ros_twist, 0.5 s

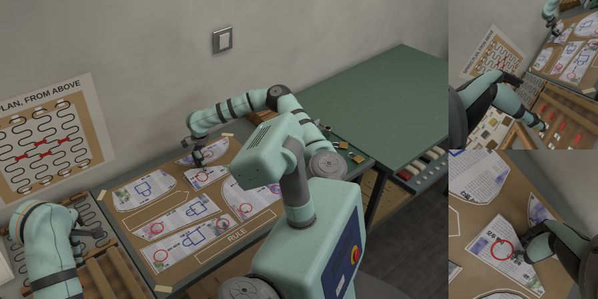R 581 -252 822, -53 23 -82, 74 -36 -57, 12, tips 12 27 104, 18 51 106, 3 51 105. L 465 329 1142, 0 0 -100, -77 64 0, 81, tips 13 10 103, 18 -89 104, 3 -90 105. Base. Camera -69 554 1800, 43 -63 -65, -84 -54 -3

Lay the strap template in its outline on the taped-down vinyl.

right_twist: {linear: {x: 0.009, y: -0.006, z: 0.005}, angular: {x: -0.02, y: -0.03, z: 0.00}}
right_gripper: {position: 0.017}
right_thumb: {thumb_x: 0.000, thumb_y: 0.000, thumb_z: 0.001}
right_index: {index_x: 0.000, index_y: -0.002, index_z: 0.000}
right_middle: {middle_x: 0.000, middle_y: 0.003, middle_z: 0.000}
left_twist: {linear: {x: 0.000, y: 0.000, z: 0.000}, angular: {x: 0.00, y: 0.00, z: 0.00}}
left_gripper: {position: 0.081}
left_thumb: {thumb_x: 0.000, thumb_y: 0.000, thumb_z: 0.000}
left_index: {index_x: 0.000, index_y: 0.000, index_z: 0.000}
left_middle: {middle_x: 0.000, middle_y: 0.000, middle_z: 0.000}
cmd_vel: {linear: {x: 0.000, y: 0.000}, angular: {z: 0.000}}
